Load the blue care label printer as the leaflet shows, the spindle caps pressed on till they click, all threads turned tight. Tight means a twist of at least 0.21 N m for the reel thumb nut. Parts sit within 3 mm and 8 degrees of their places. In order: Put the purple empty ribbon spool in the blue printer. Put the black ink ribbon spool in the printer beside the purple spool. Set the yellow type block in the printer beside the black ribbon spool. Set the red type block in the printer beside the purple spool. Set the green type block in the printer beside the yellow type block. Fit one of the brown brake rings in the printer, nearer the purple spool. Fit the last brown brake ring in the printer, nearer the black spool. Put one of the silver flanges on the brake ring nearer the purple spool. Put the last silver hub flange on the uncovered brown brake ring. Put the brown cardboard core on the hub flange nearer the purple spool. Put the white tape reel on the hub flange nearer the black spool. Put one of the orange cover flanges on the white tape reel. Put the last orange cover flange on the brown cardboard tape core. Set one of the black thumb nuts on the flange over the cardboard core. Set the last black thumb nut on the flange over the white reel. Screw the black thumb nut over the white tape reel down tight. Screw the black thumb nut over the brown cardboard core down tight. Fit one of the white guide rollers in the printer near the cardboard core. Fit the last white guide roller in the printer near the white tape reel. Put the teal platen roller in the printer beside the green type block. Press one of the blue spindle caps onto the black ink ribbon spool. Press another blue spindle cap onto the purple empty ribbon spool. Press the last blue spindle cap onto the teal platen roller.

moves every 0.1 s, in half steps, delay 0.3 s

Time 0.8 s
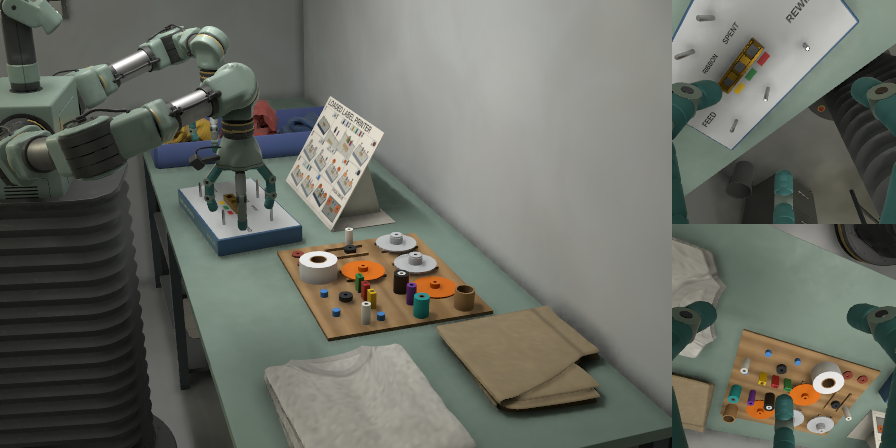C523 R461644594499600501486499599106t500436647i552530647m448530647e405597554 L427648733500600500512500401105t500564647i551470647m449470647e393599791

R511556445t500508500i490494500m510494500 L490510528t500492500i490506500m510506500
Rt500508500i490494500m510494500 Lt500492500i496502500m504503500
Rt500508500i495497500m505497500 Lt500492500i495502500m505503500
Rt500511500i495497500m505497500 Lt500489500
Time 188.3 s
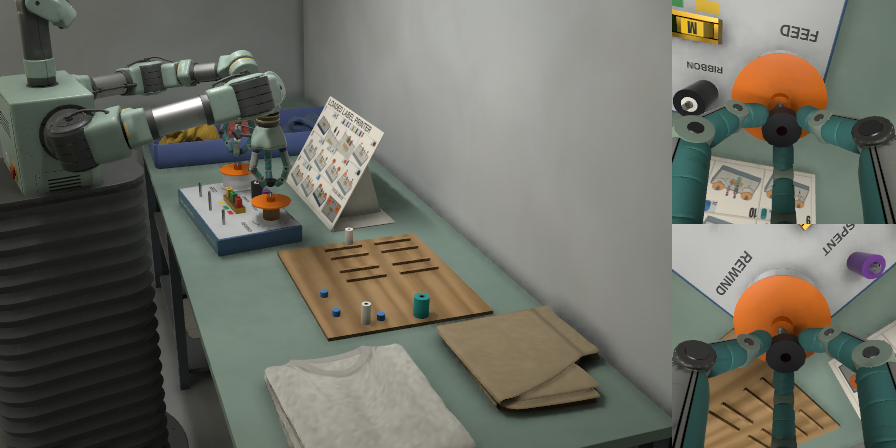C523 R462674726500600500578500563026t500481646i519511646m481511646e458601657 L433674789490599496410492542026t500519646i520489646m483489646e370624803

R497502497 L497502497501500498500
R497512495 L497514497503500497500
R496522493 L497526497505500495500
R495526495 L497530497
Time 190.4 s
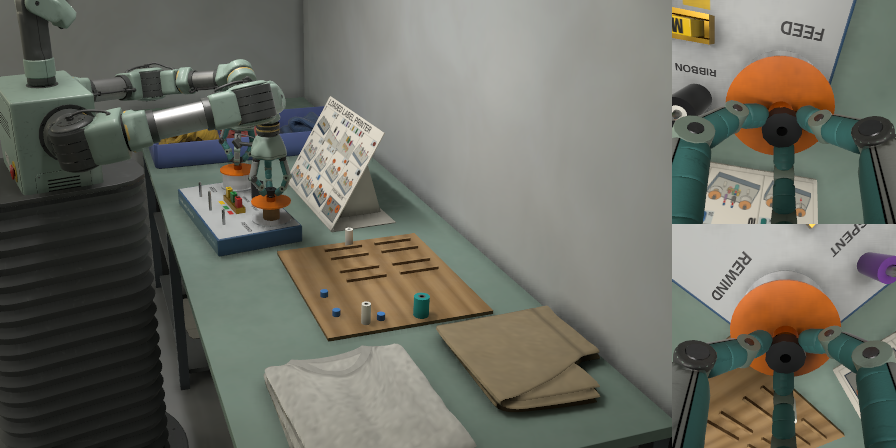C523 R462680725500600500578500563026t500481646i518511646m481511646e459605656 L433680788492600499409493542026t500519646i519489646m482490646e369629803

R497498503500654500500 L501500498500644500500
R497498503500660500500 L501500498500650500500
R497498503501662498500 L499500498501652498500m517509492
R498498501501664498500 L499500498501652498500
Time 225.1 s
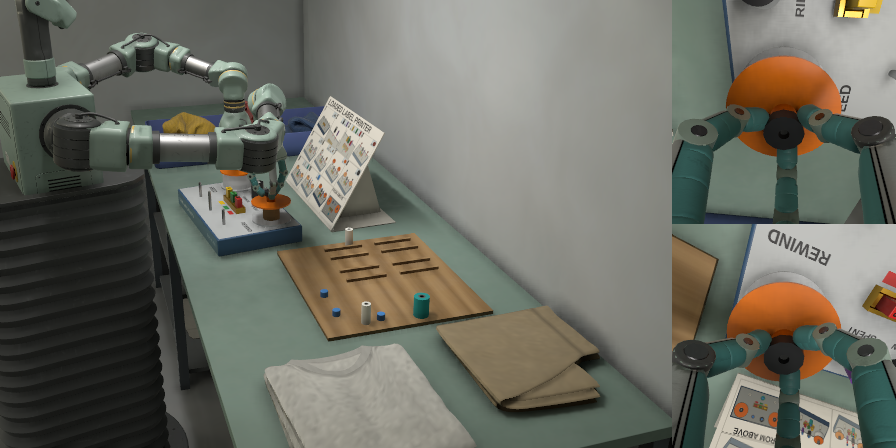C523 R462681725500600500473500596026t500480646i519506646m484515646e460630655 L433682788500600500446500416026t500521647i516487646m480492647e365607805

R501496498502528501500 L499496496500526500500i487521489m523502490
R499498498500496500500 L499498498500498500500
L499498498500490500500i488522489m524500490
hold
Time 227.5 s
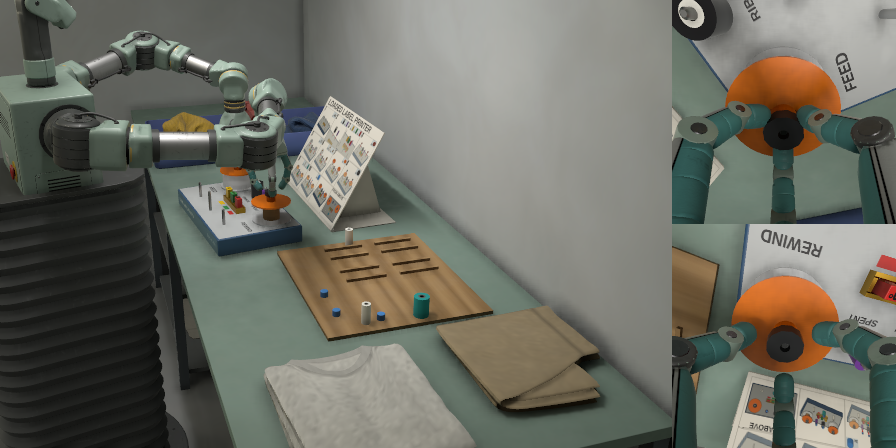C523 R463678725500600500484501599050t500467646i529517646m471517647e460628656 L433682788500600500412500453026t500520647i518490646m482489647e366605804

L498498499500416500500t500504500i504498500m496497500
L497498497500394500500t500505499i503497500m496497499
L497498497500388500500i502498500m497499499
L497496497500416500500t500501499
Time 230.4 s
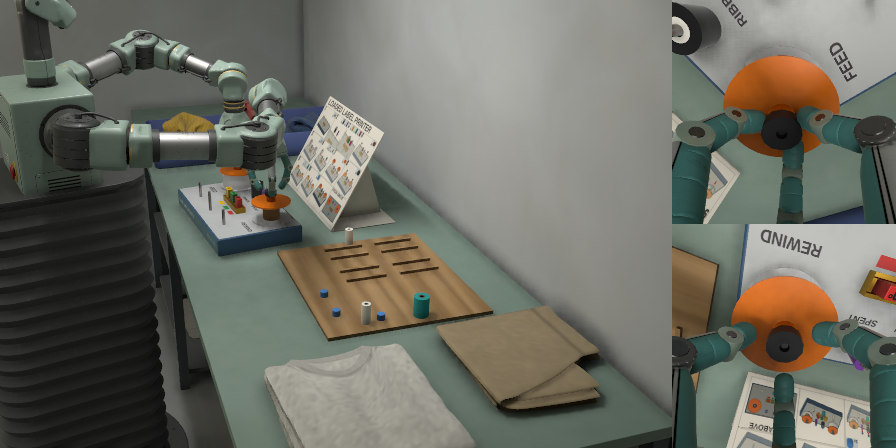C523 R462678725500600499484501599050t500467646i529517646m471517647e460628656 L433682788500600500405500468026t500520645i516485646m480498646e366605804

hold
R499480498500488500500 L500500492t500490495i488516491m515502493
R499466498500476500500 L501498490t500496499i496506498m506500498
R499458498502466501500 L501490490t500501500i500499500m499500500
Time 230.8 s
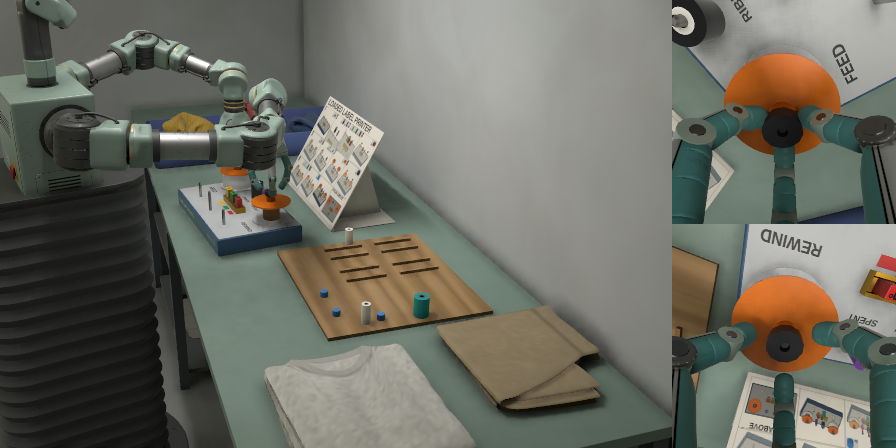C523 R463678725500600499484501599050t500467646i529517646m471517647e460628656 L433682789500600500407500462025t500521646i518487647m483491646e366605804

R497466497502464501500 L498478491t500502500i502499500m499499500
R499478496502474501500 L500462494t500503500i504499500m499498500
R499488496 L499448496500496500500t500504500i504498500m499498499
L499452498500474500500t500509500i509496500m493494499
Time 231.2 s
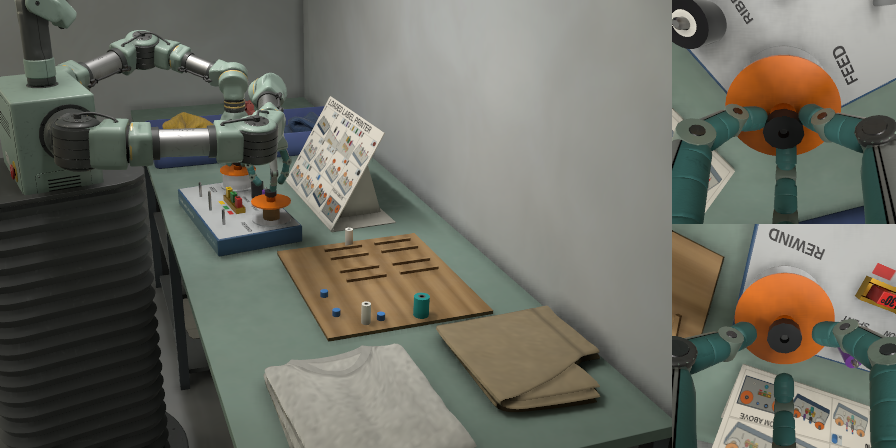C523 R462675726500600499475501597050t500467646i529517646m471517647e460625656 L433682788500600500407500462028t500522646i518487647m481491647e366605804

L497468497500448500500i508497500
L498480499500426500500i506499500
L498488499500416500500
L498488499500412500500
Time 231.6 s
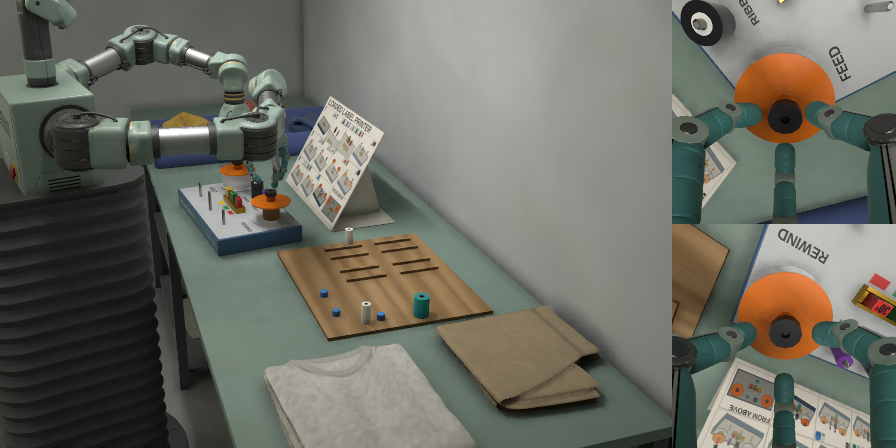C523 R463672725500600500464500593050t500467646i529517646m471517647e460623655 L433676787500600500408500461038t500527646i523485647m478488646e366601803

L499490498500412500500
L497492497500412500500
L497494497500416500500
L497494497500438500500
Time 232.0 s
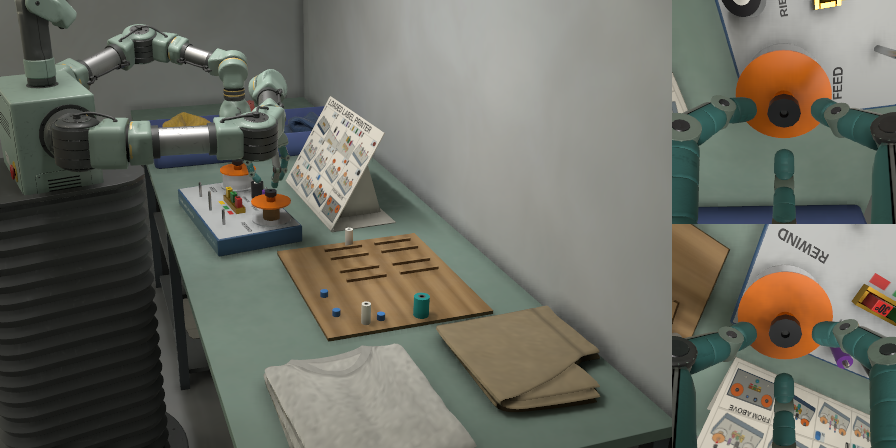C523 R463672725500600500464500593050t500467646i529517646m471517647e460623655 L433673788500600500431500427049t500532646i528484647m472484646e365601803

hold
L499496498
hold
L499498498502498501500
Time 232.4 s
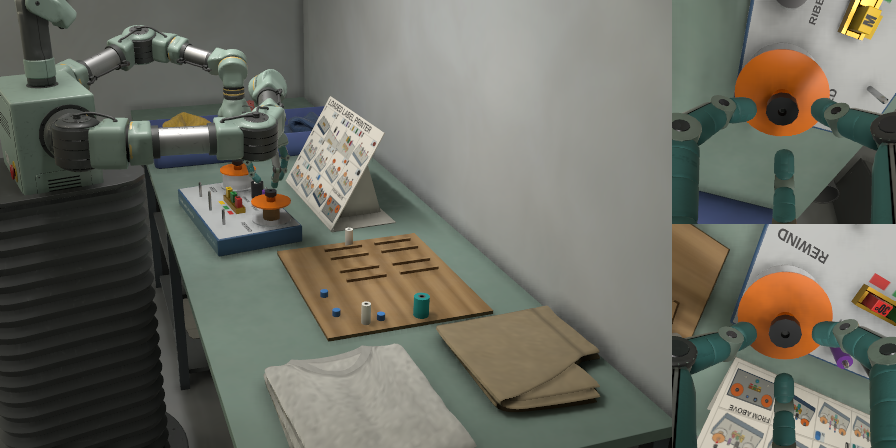C523 R463672725500600500464500593050t500467646i529517646m471517647e460623655 L433673787500600500472500404050t500532646i528484647m472484646e365601804

hold
hold
L499496498500500500500
B500499499
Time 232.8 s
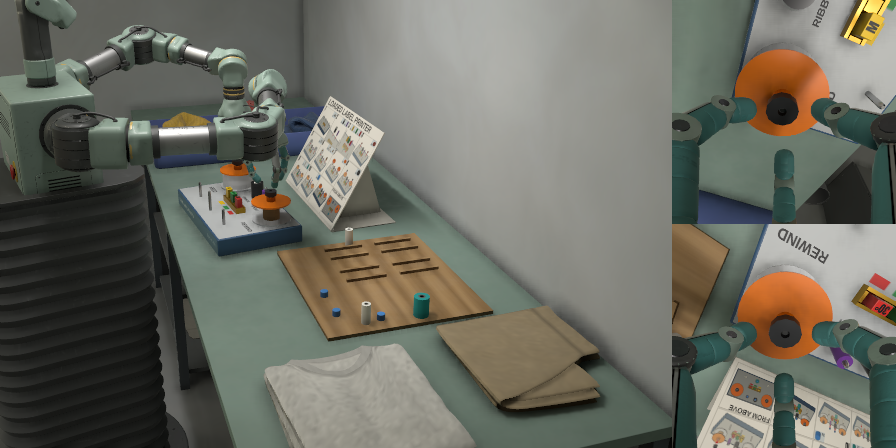C523 R463672725500600500464500593050t500467646i529517646m471517647e460623655 L433673787500600500476500403050t500532646i528484647m472484646e365601804

B501493491
B503481477
B505466460
B506453444
B506443432
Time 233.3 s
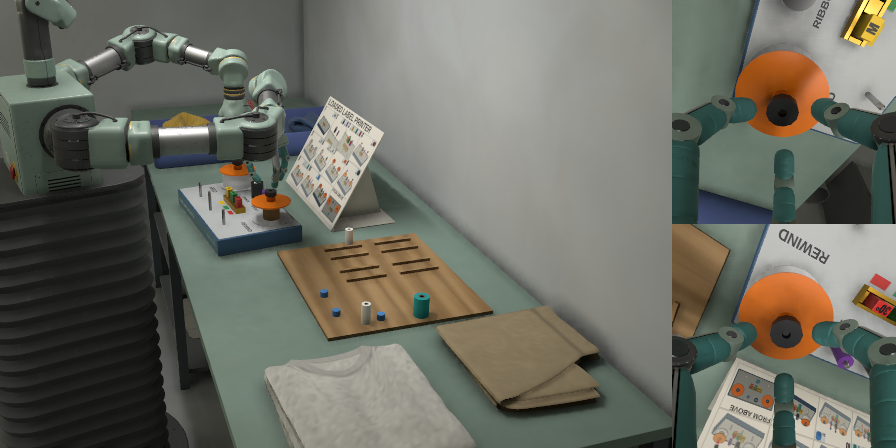C523 R463672724500600500464500593050t500467646i529517646m471517647e461623654 L434673787500600500475500403050t500532646i528484647m472484646e366601803

B506437425
B506436424
B506439427
B506446435
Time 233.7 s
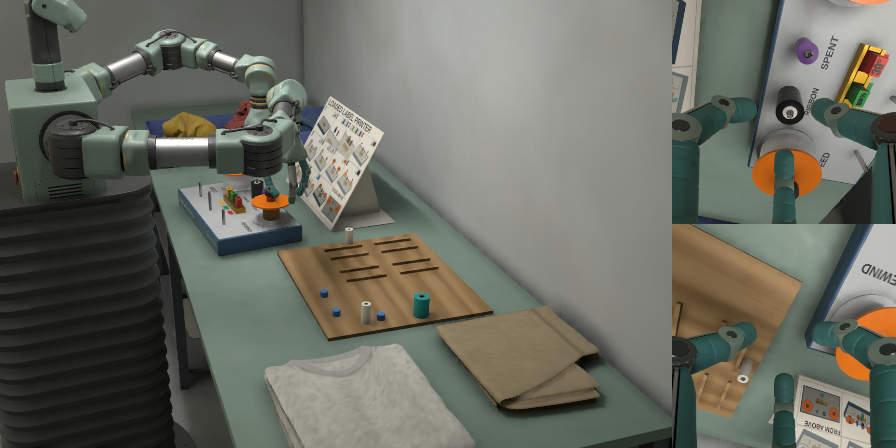C523 R479673692500600500478500598050t500467646i529517646m471517647e466623622 L459673758500600500462500407050t500532646i528484647m471484646e394601783

B505456447
L496500507 B504469462
B502483480
hold
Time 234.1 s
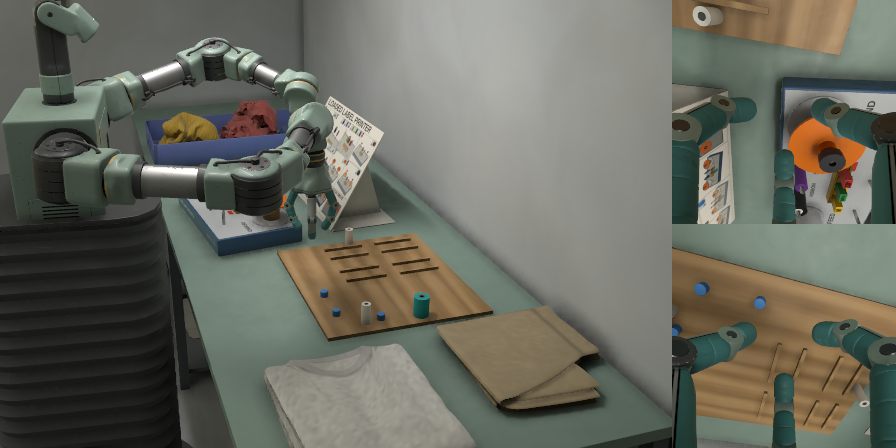C523 R493672642500600501498499600050t500467646i529517646m471517647e467623578 L486672711500600501444500417050t500532646i528484647m472484646e427601750

hold
L496498507
hold
hold
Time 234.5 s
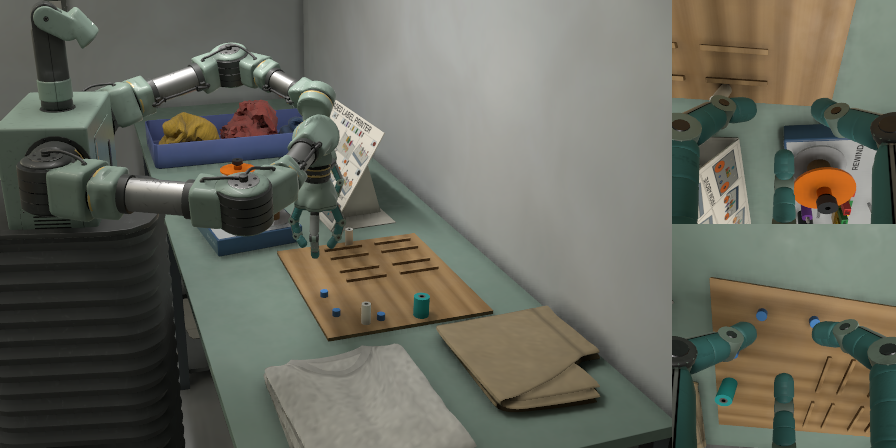C523 R495673624500600501505499600050t500467646i529517646m471517647e464623562 L493672693500600501439500421050t500532646i529484647m472484646e437601737

hold
hold
hold
hold
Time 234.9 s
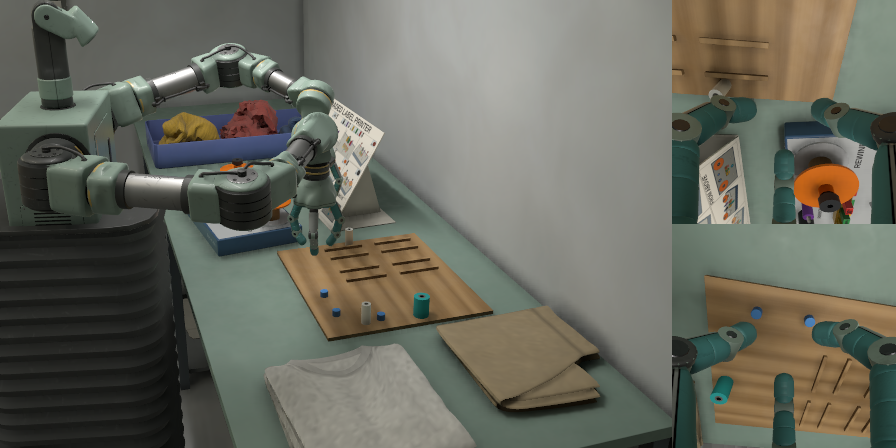C523 R495672626500600500505500600050t500467646i529517646m471517647e464623562 L493673695500600500439500421050t500532646i528484647m472484646e437601737

R529514483500494500500 L522516518500474500500
R564534463500488500500 L551538534500448500500
R598562443500484500500 L577566552500424500500
R613582435500482500500 L587584561500416500500
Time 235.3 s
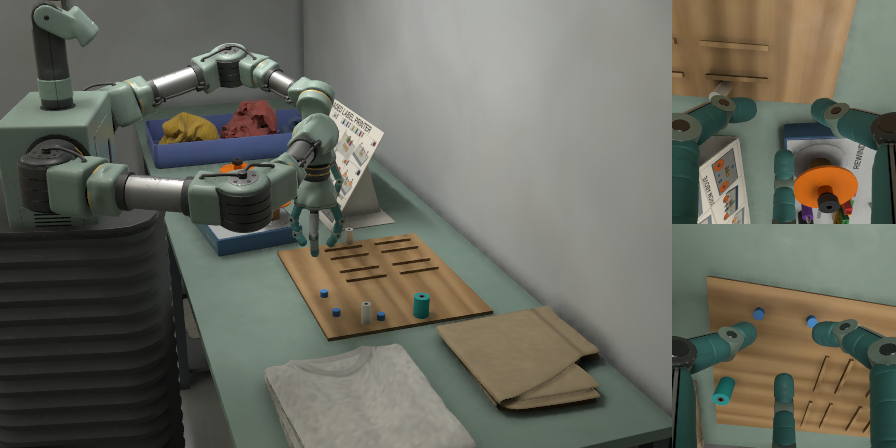C523 R495672625500600500505500600050t500467646i529517646m471517647e464623562 L493673694500600500439500421050t500532646i528484647m472484646e437601737

R610590438501480498500 L583590562501412498500
R593588446499480498500 L570586556501412498500
R569572460499480498500 L551570543501412498500
R545556473499482498500 L532552529501416498500
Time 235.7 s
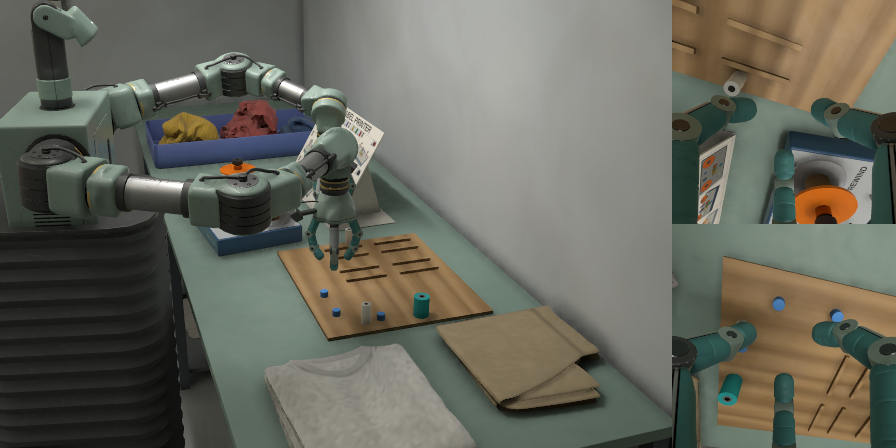C523 R504678621499600500499500600050t500467646i529517646m471517647e464625563 L500679700499600500461500408050t500532646i529484647m472484646e441608733

R523532485501486498500 L517530515501438498500
R508516492 L504514507
hold
hold
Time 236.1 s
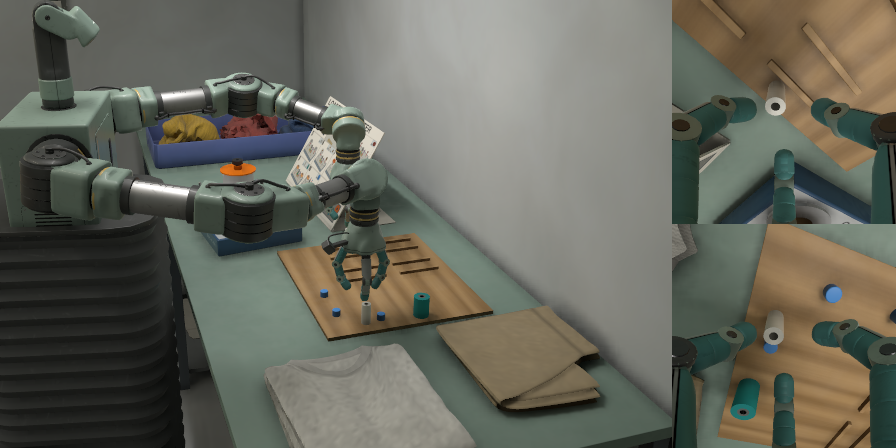C523 R519692613499600500489500599050t500467646i529517646m471517647e465630568 L512692708499600499507499400050t500532646i529484647m472484646e445619727

L496498499
hold
R496500499t500504500i497498500m504498500 L496500499t500496500i496502500m503501500
R496508499498496499500i496498500m505497500 L496508499m504502500
